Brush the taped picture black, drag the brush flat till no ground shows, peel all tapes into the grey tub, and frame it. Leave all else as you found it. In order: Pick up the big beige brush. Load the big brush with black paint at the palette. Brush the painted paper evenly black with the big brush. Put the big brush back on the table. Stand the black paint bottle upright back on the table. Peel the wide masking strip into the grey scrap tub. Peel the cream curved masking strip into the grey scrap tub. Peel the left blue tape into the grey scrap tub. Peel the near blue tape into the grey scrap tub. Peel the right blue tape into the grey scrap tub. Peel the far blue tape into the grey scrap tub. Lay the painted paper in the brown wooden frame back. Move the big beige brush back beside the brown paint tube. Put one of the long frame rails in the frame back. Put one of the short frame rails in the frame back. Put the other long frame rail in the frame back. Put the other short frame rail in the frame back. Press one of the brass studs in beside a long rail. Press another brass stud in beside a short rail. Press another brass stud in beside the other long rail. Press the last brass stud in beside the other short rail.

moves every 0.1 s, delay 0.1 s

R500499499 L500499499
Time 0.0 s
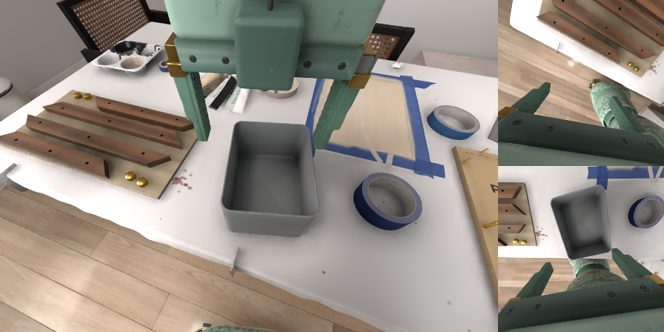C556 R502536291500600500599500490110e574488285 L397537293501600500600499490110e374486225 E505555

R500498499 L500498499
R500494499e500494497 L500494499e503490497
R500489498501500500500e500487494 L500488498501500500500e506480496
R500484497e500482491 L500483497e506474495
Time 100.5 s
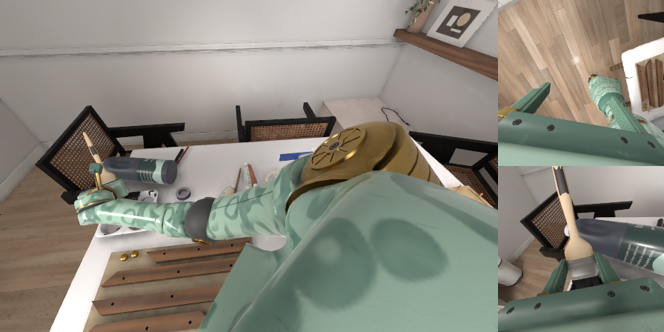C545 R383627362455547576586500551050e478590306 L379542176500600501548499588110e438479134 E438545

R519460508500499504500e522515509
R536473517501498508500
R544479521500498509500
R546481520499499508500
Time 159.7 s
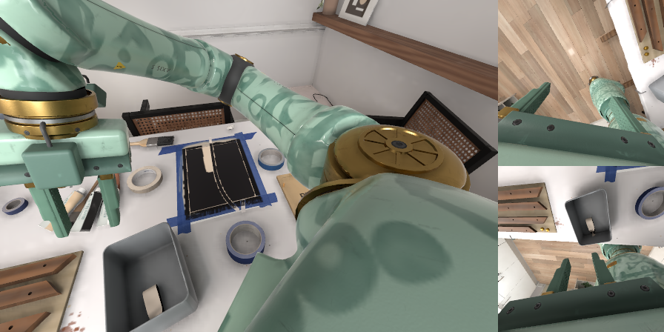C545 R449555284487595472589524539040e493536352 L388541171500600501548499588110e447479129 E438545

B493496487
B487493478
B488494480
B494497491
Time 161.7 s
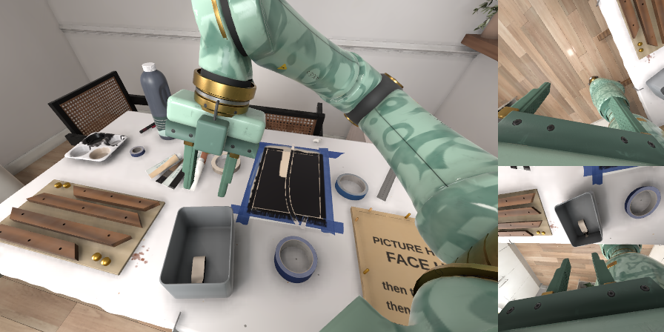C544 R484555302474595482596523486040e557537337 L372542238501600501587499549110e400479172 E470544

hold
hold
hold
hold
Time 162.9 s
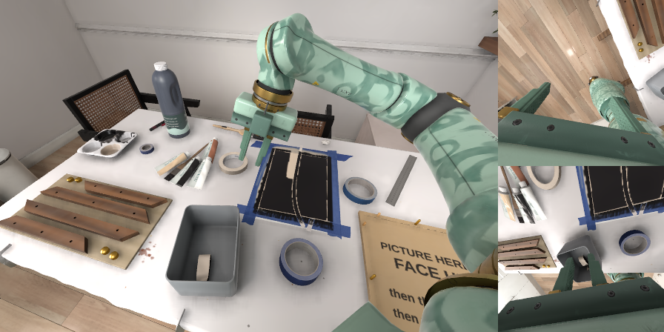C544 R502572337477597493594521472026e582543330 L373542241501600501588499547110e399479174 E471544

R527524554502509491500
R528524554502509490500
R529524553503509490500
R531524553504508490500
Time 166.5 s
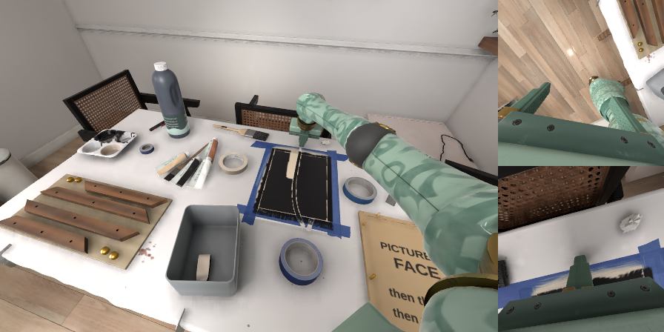C544 R555625418511595529595498470000e560558332 L373542241501600501588499547110e399479174 E471544

R496491489500500501500
R496488486500500502500
R495487483
R494487479
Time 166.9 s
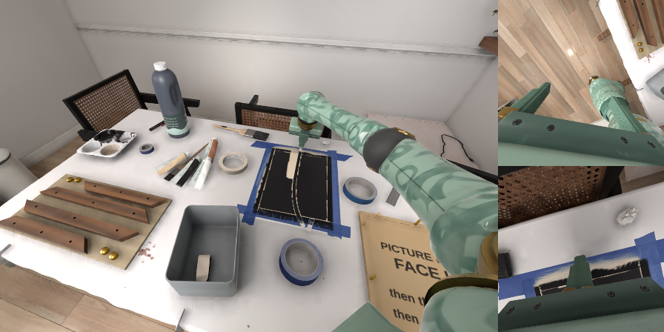C544 R554622414510595529595499470000e571560330 L373542241501600501588499547110e399479174 E471544

R493487475
R493487474
R495490481
R497495491
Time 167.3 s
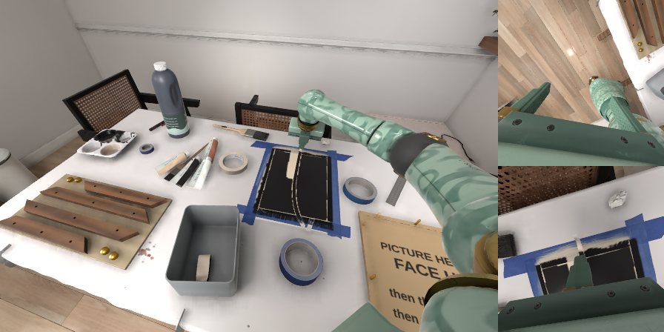C544 R551616404510595530595500470000e583560326 L373542241501600501588499547110e399479174 E471544

hold
hold
hold
hold
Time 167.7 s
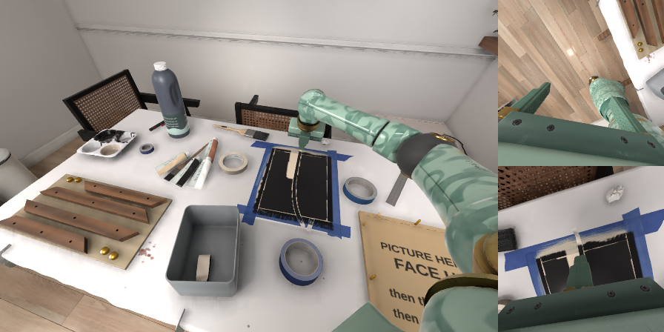C544 R550615401510595529595500470000e585559325 L373542241501600501588499547110e399479174 E471544

R504504513500500500512
R508509526500500499524
R510510531
R509510530
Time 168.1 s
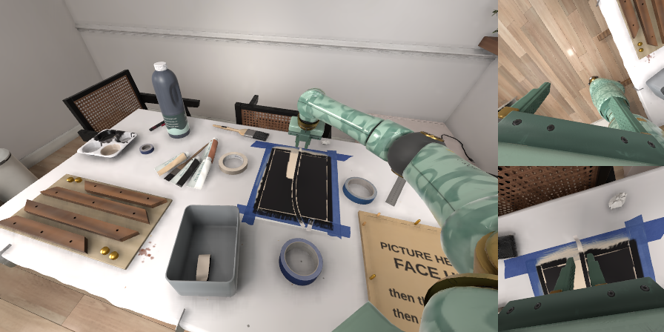C544 R551617407510595529595499470024e579560327 L373542241501600501588499547110e399479174 E471544

R508511523
R506511516501500499500
R503506509
R501502503501500499503
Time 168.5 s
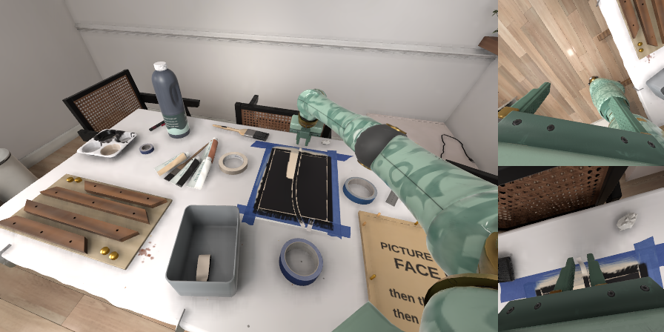C544 R555622417510595528595499470024e563558332 L373542241501600501588499547110e399479174 E471544

hold
hold
hold
hold
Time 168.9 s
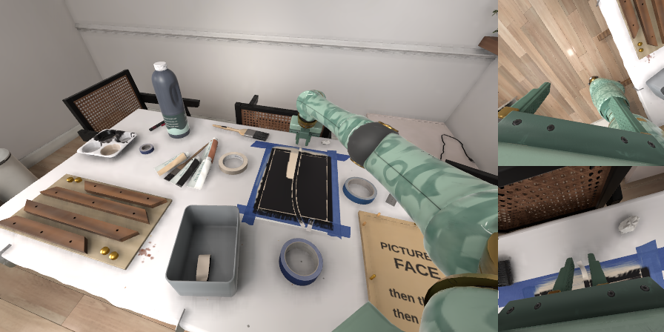C544 R555623418511595529595498470027e561557332 L373542241501600501588499547110e399479174 E471544

R498502499
R496504498500500499500
R497506498
R499506499
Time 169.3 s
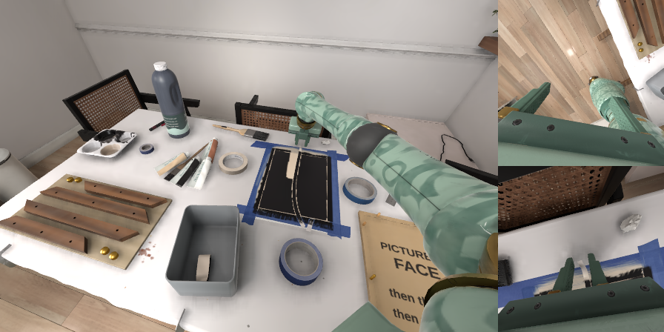C544 R554624418512595529595497470027e561558332 L373542241501600501588499547110e399479174 E471544

hold
hold
hold
R500503500500500500473
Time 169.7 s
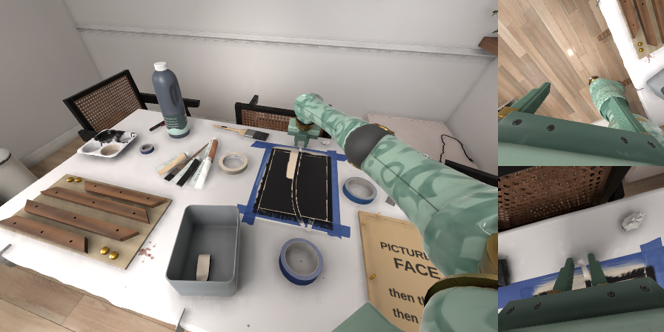C544 R554625418512595529595497470027e560558332 L373542241501600501588499547110e399479174 E471544

hold
hold
hold
hold
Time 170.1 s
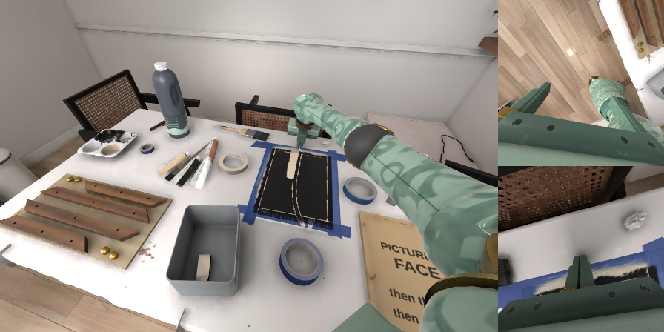C544 R554625418511595530595498470001e560558332 L373542241501600501588499547110e399479174 E471544

hold
hold
hold
R501498495
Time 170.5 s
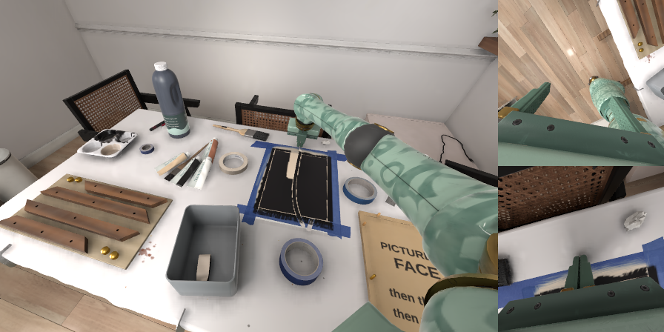C544 R553625418511595530595498470001e560558332 L373542241501600501588499547110e399479174 E471544

R500493490500500501500
R498489487500500502500
R497488485500499502500e529499494
R495488480
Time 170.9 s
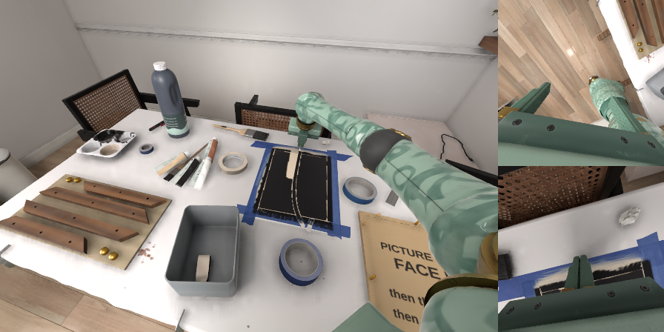C544 R553622414510595530595499470001e569560330 L373542241501600501588499547110e399479174 E471544

R494488476
R492486475
R493487476
R496492485
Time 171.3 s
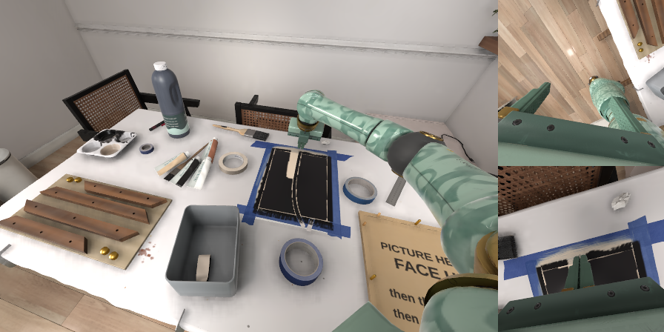C544 R550617405509595530596500471001e582559326 L373542241501600501588499547110e399479174 E471544

R499498495
hold
hold
R495491484500500501500
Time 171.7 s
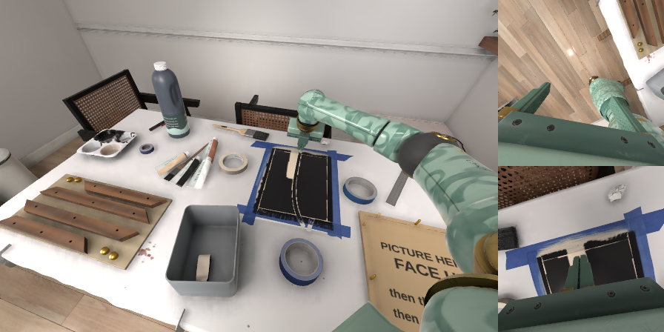C544 R549615401509595530596500471001e585559325 L373542241501600501588499547110e399479174 E471544

R490482468500499502500
R489479462499498503500
R488480462499498503500
R488481463499498503500
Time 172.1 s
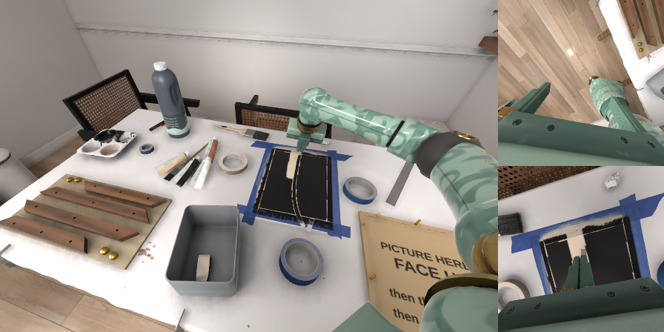C544 R545608388505595530596503472001e595555321 L373542241501600501588499547110e399479174 E471544

R488480463499498504500
R487478463499498504500
R487478464499497504500
R487477465499497505500
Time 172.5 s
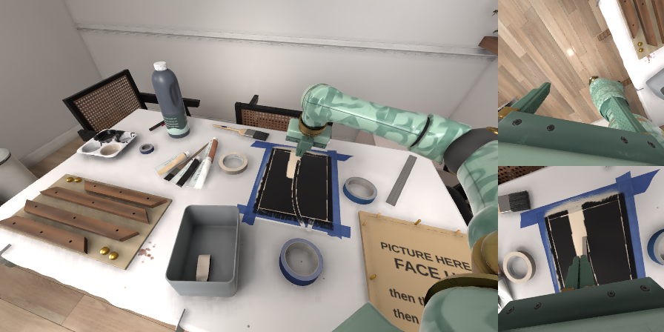C544 R540600374500595530596508475001e600551318 L373542241501600501588499547110e399479174 E471544

R487476465499497505500
R487475465499497505500
R487474466499497505500
R486473468499497506500
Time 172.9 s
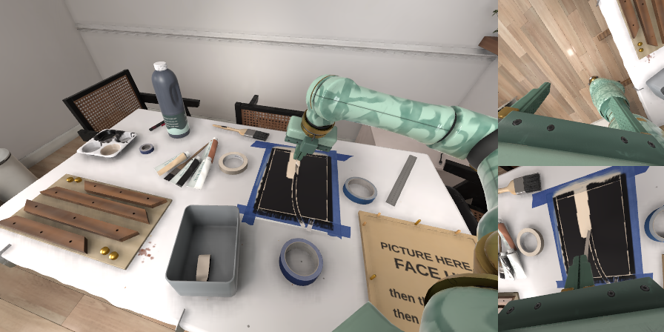C544 R534590359492595530597515479001e605547316 L373542241501600501588499547110e399479174 E471544

R486472469499496506500
R486470469499496506500
R487469471499497506500
R486467472499496506500
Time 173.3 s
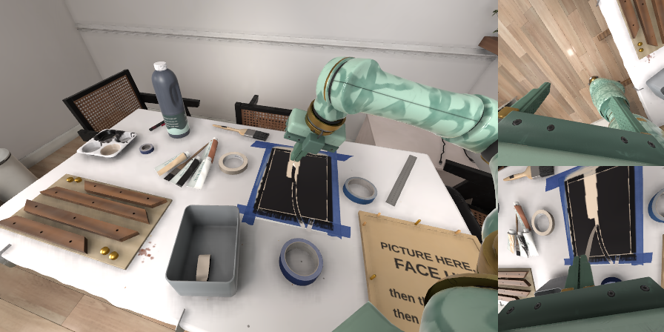C544 R528578345482594529596523484001e606542315 L373542241501600501588499547110e399479174 E471544

R486466474499496506500
R487464477499496506500
R488462480499496507500
R489459484500496507500
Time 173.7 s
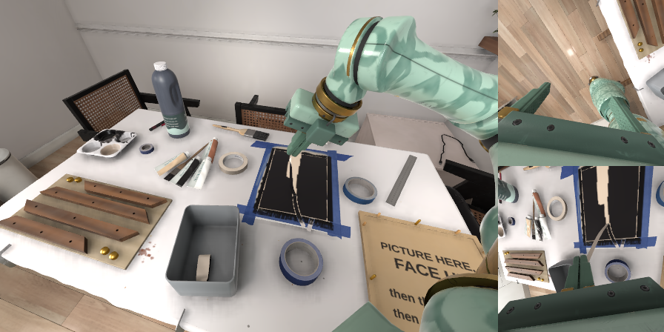C544 R522563334472592527594532489001e605538317 L373542241501600501588499547110e399479174 E471544

R491458488500495507500
R491457494499495508500
R494467499499496507500
R497485500500498503500
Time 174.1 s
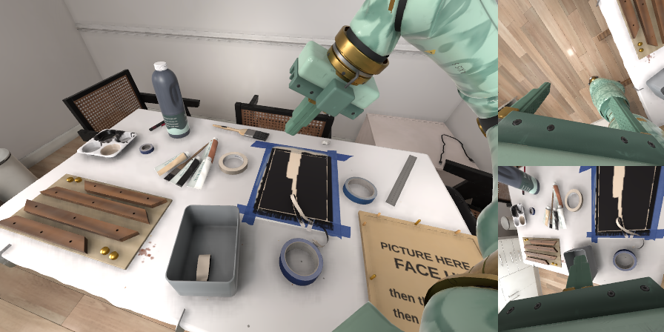C544 R517544329460588524590542495000e602532319 L373542241501600501588499547110e399479174 E471544

hold
hold
hold
hold
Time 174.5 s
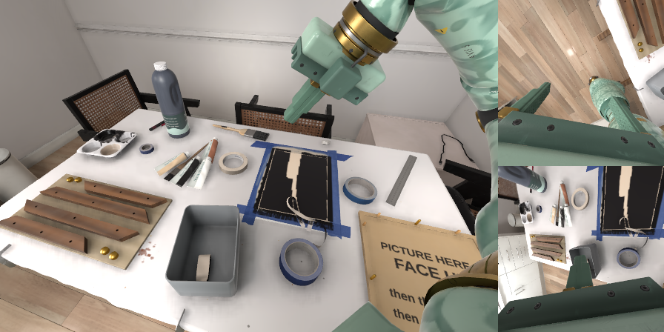C544 R516541329457587523589545496000e601531320 L373542241501600501588499547110e399479174 E471544

R500518505498502493515
R500537510495504486522
R500545513494504484500
R501546513495504484500
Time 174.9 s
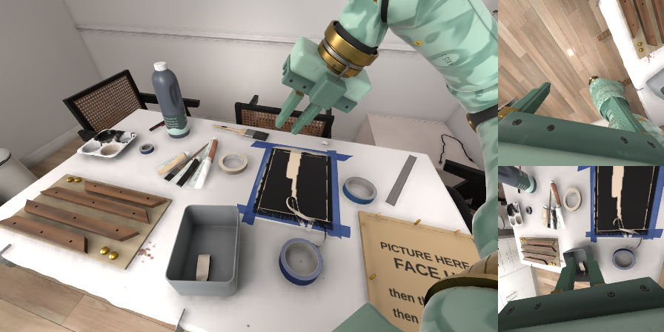C544 R516549332467592521593535492022e598532322 L373542241501600501588499547110e399479174 E471544

R502547512495504485500
R503547512495504487500
R506547512495504489500e490520504
R508547512495504491500e492523502
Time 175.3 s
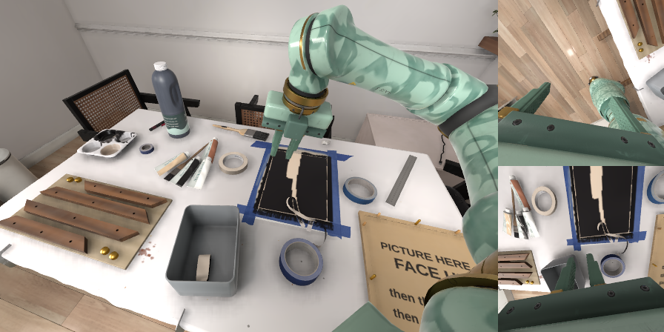C544 R517570337490599514598512484022e591538326 L373542241501600501588499547110e399479174 E471544

R510547511495504493500
R512547510495504495500
R514546509496504498500
R516545508496503501500
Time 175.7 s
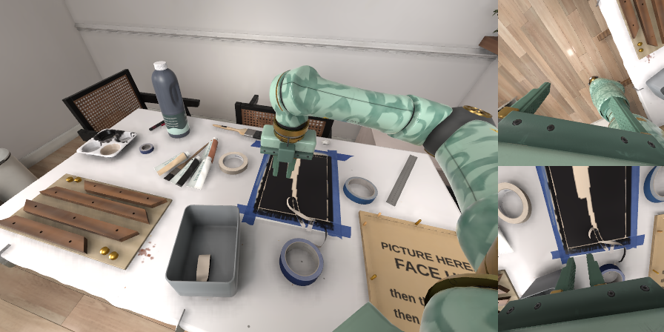C544 R522591342503600506598499478022e590547326 L373542241501600501588499547110e399479174 E471544

R517544508496503503500
R517541508497503503500
R511524505499502502500
hold
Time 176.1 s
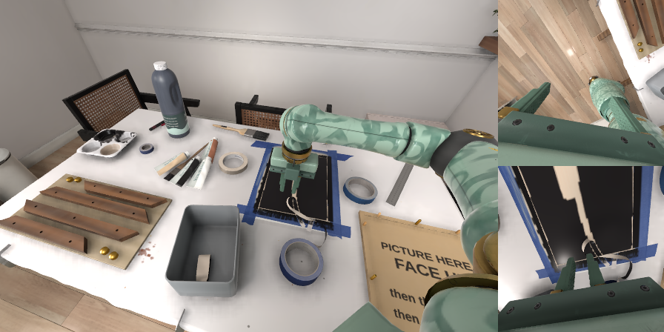C544 R529611346501600499596499474022e596555320 L373542241501600501588499547110e399479174 E471544

R500499499
hold
hold
hold
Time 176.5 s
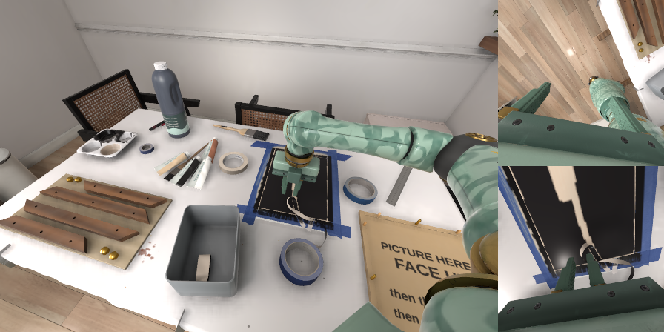C544 R530613346500600499596500473022e597556319 L373542241501600501588499547110e399479174 E471544

R500513499
R501526499
R501526500
R500518499
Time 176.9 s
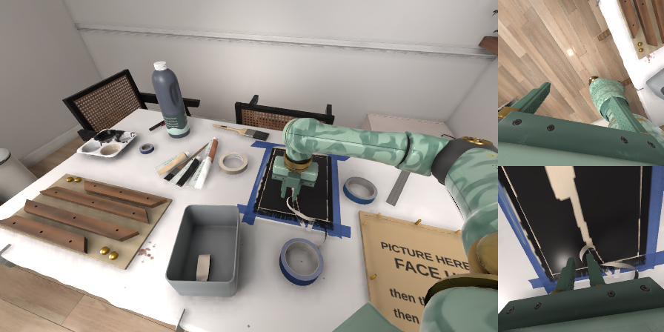C544 R530620346500600499596500473022e596559318 L373542241501600501588499547110e399479174 E471544

R500509499
hold
R500500500
R500500500500500500478
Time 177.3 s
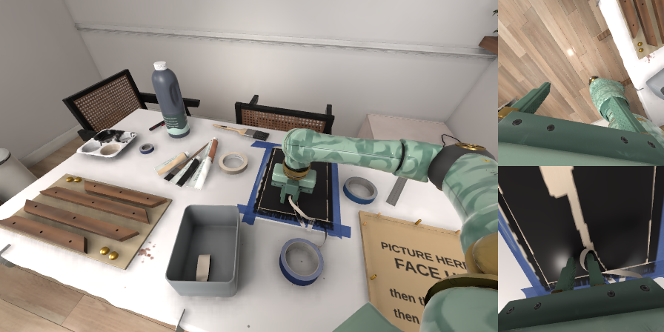C544 R530624346500600499596500473022e596560318 L373542241501600501588499547110e399479174 E471544

hold
R500499499
hold
hold
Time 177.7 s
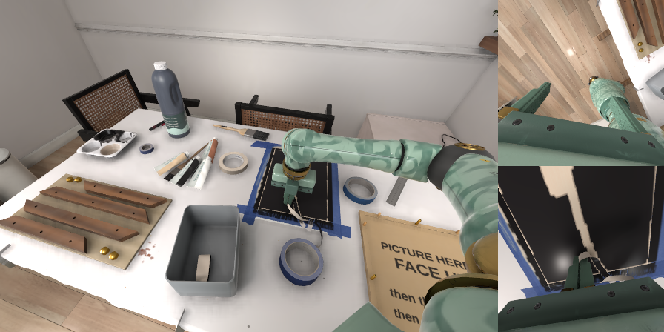C544 R530624346500600499596500473001e596560318 L373542241501600501588499547110e399479174 E471544

hold
hold
hold
hold
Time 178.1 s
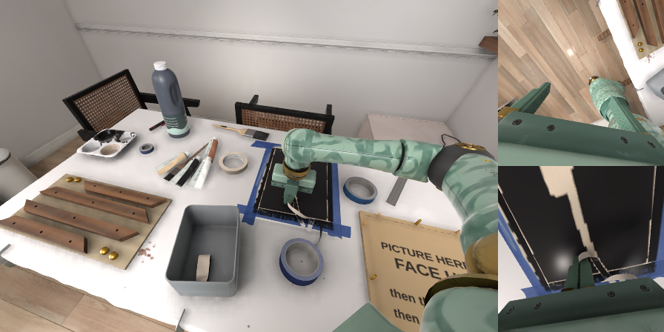C544 R530624346500600499596500473001e596560318 L373542241501600501588499547110e399479174 E471544

hold
hold
hold
hold
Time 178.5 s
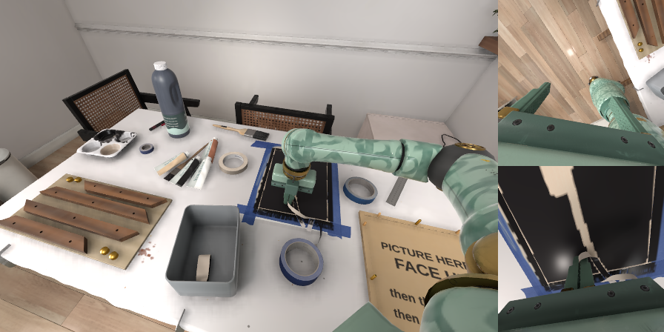C544 R530624346500600499596500473001e596560318 L373542241501600501588499547110e399479174 E471544

hold
hold
R504493497
R508486493
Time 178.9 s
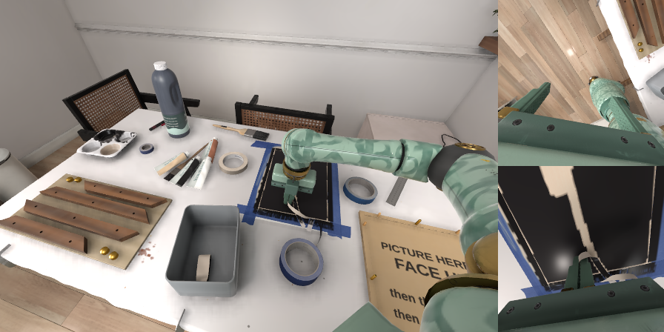C544 R530624346500600499596500473001e596560318 L373542241501600501588499547110e399479174 E471544

R509483489
R508483486500499499500
R506482483500499498500
R504481481500498498500
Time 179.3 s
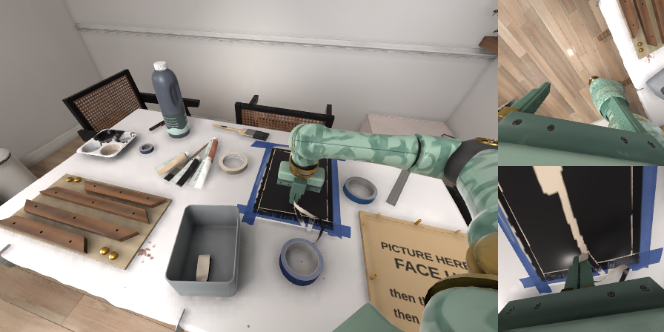C544 R533617341500600499596499474001e601556317 L373542241501600501588499547110e399479174 E471544

R503480479500498498500
R504478479500498497500
R504475479500498497500
R504472479500497498500
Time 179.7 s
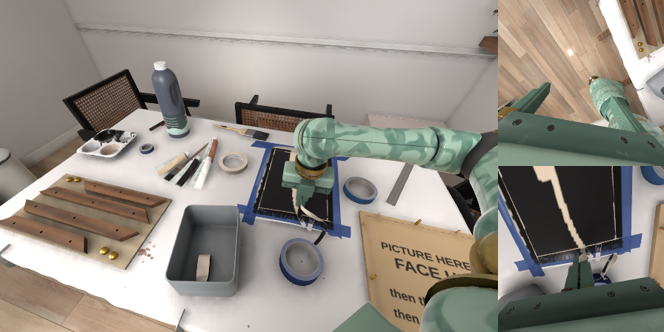C544 R535608332504600500597497476001e603551316 L373542241501600501588499547110e399479174 E471544

R502468481501497499500
R497464484501497499500
R491460491502497500500
R487457499502497502500
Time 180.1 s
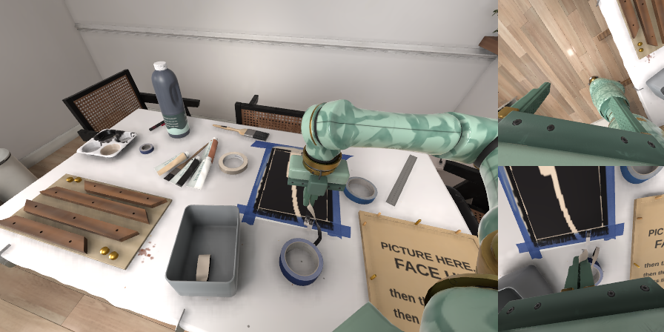C544 R535594324505600502598495480001e604545317 L373542241501600501588499547110e399479174 E471544

R487456506503497504500
R490455511504497506500
R491455514504497508500
R491455516504497510500e499491501
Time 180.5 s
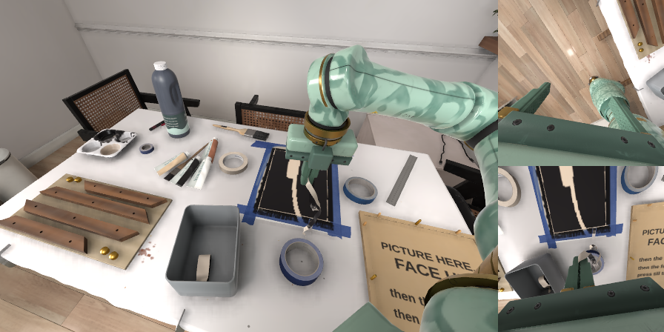C544 R530575326499600508599502484001e601538320 L373542241501600501588499547110e399479174 E471544

R488454515505497512500
R485455512506497514500
R484456505507497515500
R483456497507497516500
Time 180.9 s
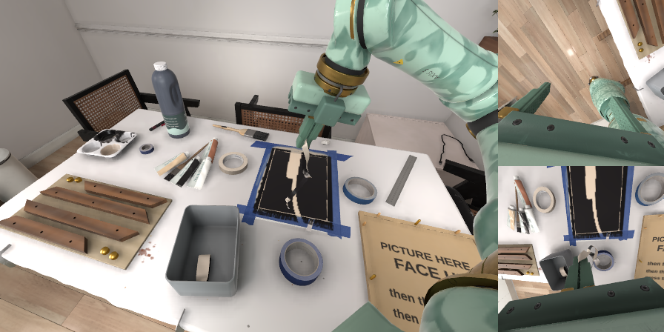C544 R524553333479596516597523490001e600533321 L373542241501600501588499547110e399479174 E471544

R482458490506498516500
R483463488505498514500
R490478492503499508500
R497492497
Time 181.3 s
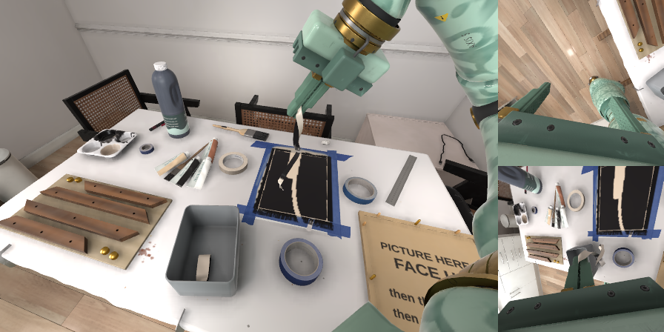C544 R517538330460589523591542496001e599530322 L373542241501600501588499547110e399479174 E471544

hold
hold
hold
hold
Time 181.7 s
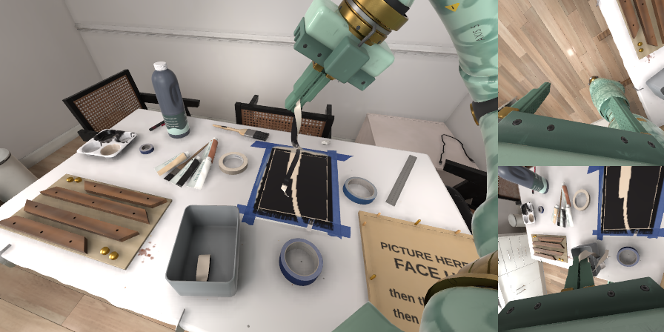C544 R516536329458588523590544496001e598529322 L373542241501600501588499547110e399479174 E471544

hold
hold
hold
hold
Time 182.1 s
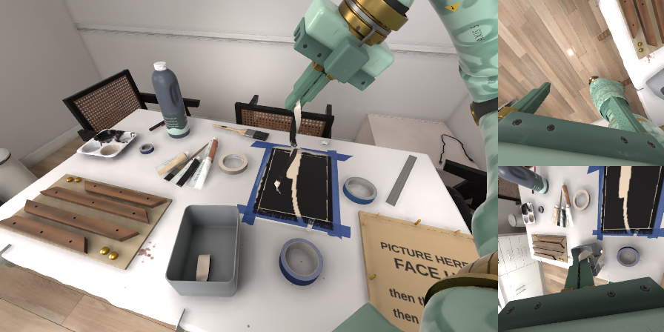C544 R516536329458588523590544496001e598529322 L373542241501600501588499547110e399479174 E471544

hold
hold
hold
hold
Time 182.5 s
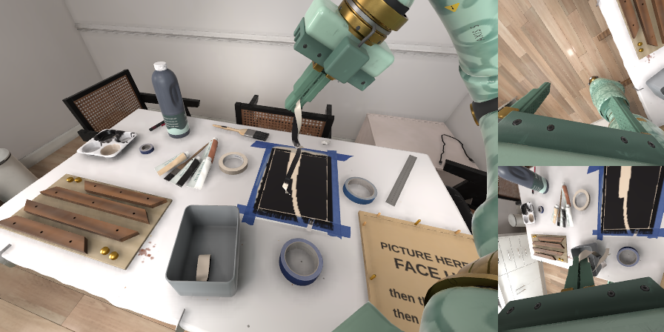C544 R516536329458588523590544496001e598529322 L373542241501600501588499547110e399479174 E471544

hold
hold
hold
hold
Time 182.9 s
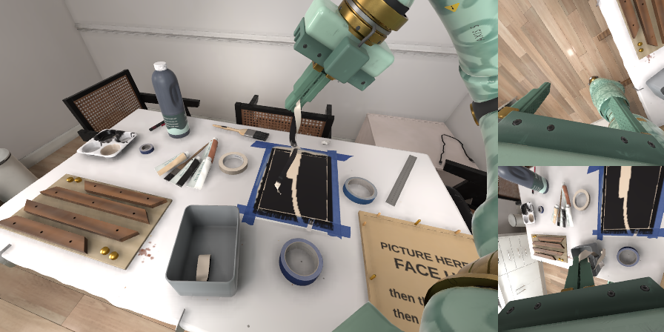C544 R516536329458588523590544496001e598529322 L373542241501600501588499547110e399479174 E471544

hold
hold
hold
hold
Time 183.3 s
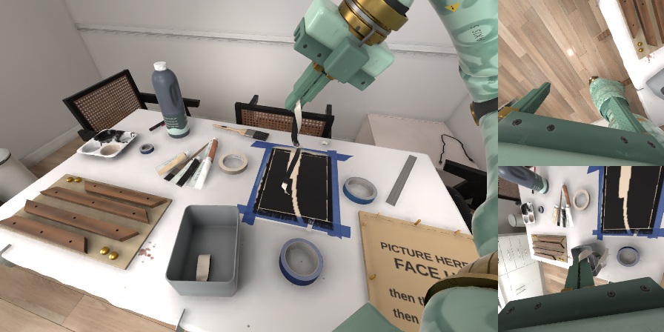C544 R516536329458588523590544496001e598529322 L373542241501600501588499547110e399479174 E471544

hold
hold
hold
hold
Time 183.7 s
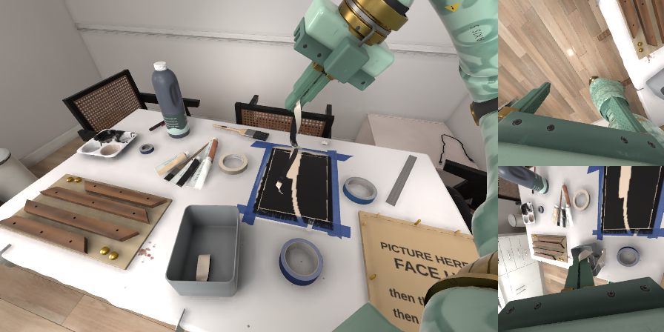C544 R516536329458588523590544496001e598529322 L373542241501600501588499547110e399479174 E471544

hold
hold
hold
hold
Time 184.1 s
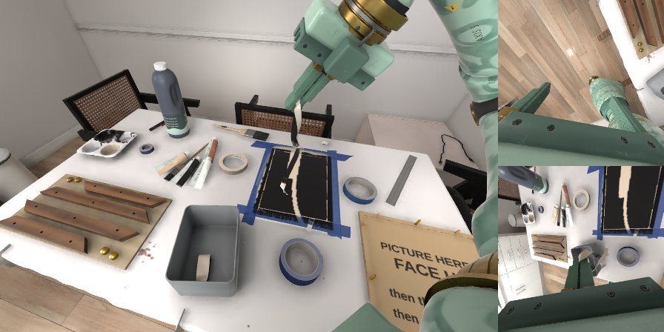C544 R516536329458588523590544496001e598529322 L373542241501600501588499547110e399479174 E471544

hold
hold
R481495488498496504500
R463491476496493507500e469498518
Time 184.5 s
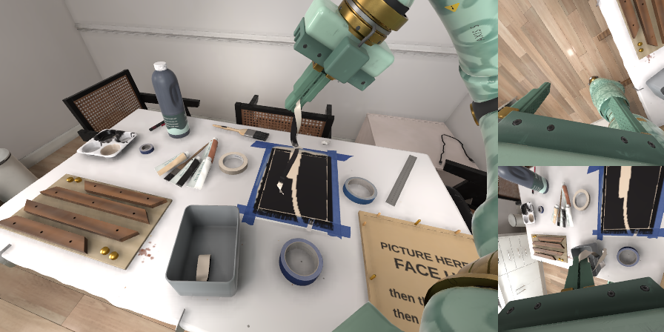C544 R516536329458588523590544496001e598529322 L373542241501600501588499547110e399479174 E471544

R456491472496492508500e463501520
R456493472495492509500e463502517
R458496471495492509500e462505515
R458498472495492509500e461510514
